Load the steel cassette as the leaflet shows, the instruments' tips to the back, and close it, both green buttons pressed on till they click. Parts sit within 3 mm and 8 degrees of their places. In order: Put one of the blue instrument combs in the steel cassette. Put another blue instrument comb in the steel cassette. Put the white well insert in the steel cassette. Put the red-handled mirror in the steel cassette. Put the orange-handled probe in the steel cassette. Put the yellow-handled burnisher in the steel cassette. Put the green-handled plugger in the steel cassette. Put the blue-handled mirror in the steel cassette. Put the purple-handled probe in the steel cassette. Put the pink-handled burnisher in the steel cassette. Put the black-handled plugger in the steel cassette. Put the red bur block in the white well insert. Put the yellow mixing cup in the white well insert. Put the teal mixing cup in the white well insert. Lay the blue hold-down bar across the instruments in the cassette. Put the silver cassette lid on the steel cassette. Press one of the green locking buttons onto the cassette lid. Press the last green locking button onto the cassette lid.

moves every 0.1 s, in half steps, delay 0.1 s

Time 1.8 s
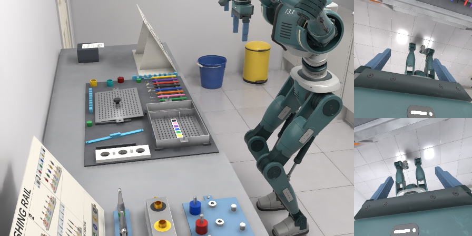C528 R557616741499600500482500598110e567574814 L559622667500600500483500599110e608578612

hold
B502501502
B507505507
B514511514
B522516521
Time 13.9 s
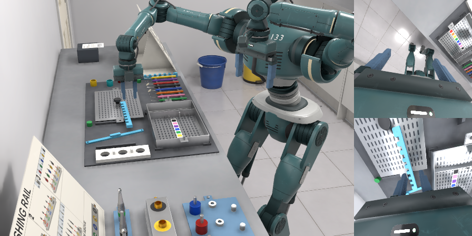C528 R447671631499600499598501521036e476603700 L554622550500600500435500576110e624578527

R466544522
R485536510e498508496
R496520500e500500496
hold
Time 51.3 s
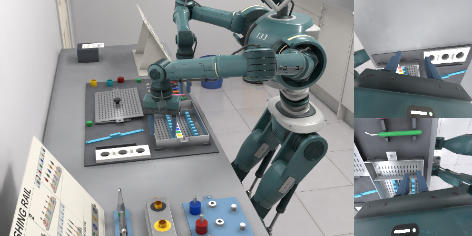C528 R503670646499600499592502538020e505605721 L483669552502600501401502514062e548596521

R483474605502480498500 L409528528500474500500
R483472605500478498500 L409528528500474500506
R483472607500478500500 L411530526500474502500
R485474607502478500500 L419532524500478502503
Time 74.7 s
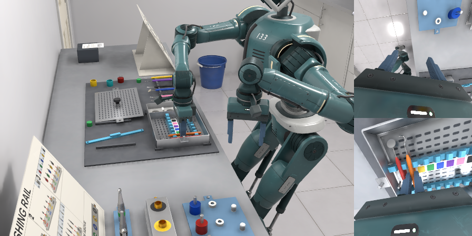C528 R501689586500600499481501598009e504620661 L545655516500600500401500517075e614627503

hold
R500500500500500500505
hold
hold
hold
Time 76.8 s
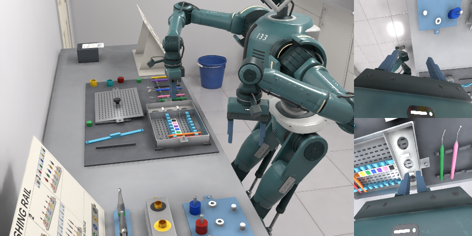C528 R491675643500600498481502598017e503610718 L545655516500600500401500517075e614627503

R483500603502500500503
R483500601
R483500603
R483500601
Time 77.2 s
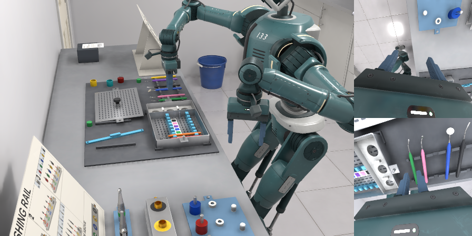C528 R487675666499600499481501598020e513610737 L545655516500600500401500517075e614626504

R483500603
R481500603
R481500603
R483502601
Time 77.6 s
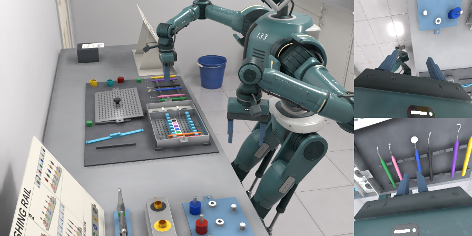C528 R483674689499600499481501598020e526613751 L545655516500600500401500517075e614626504

R483502603
R481502603
R483508601
R483518593
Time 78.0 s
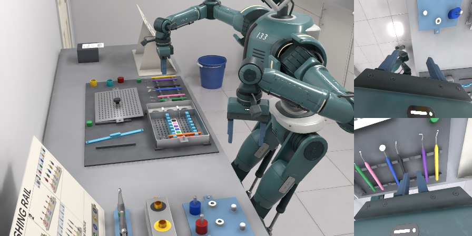C528 R479675711499600499481501598020e538615759 L545655516500600500401500517075e614626504

R486526571
R492532542
R497526518
R500512504500502500500
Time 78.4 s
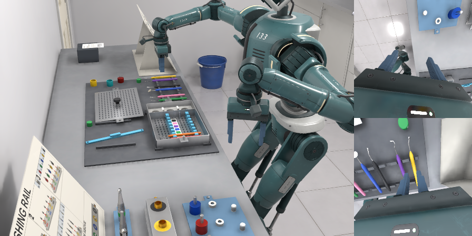C528 R476680727500600499481501598020e543617762 L545655516500600500401500517075e614626504

R500504500
hold
hold
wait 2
R500498498
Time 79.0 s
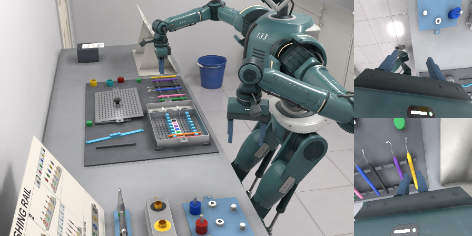C528 R476682728500600499482501598020e543617762 L545655516500600500401500517075e614626504

hold
hold
hold
R500520500e496496498 Le498500500
R502536500
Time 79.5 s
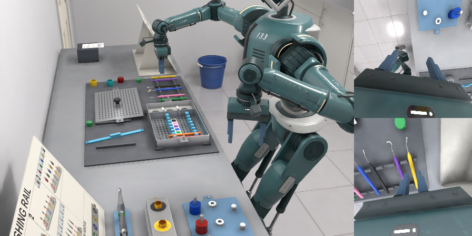C528 R476682727499600499482501598020e543617762 L545655516500600500401500517075e614626504

R500538500
R502530500502498500500
R500516500
hold
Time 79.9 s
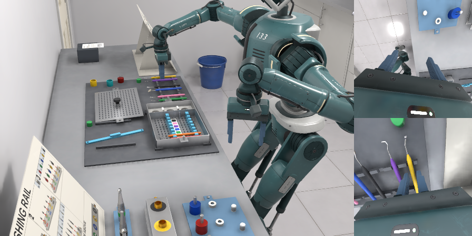C528 R476689727500600500481500598020e542618761 L545655516500600500401500517075e614626504

hold
R500500500500500500488
hold
hold
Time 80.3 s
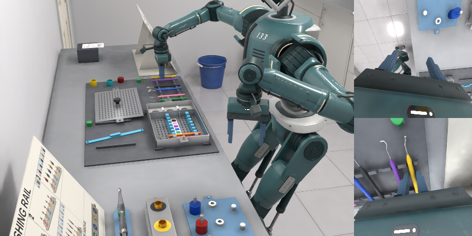C528 R476690727500600500481500598014e542618761 L545655516500600500401500517075e614626504

hold
R500496500
R500476500500500500497
R500456494
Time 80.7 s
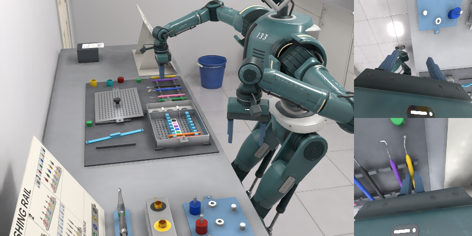C528 R476689727500600500481500598009e542618761 L545655516500600500401500517075e614626504

R506442468
R511438438
R514456413
R517476399e461484478
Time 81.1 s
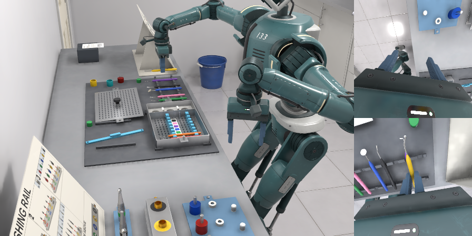C528 R478676718499600500481500598009e541616761 L545655516500600500401500517075e614626504

R519490395e453484472
R517496393e448484465
R517500393
R519500393
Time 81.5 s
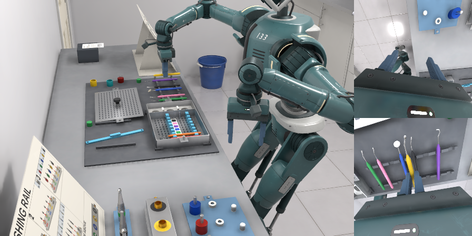C528 R482674695499600500481500598009e531613754 L545655516500600500401500517075e614627503

R519500393
R517500393
R517500393e441486429
R519500393
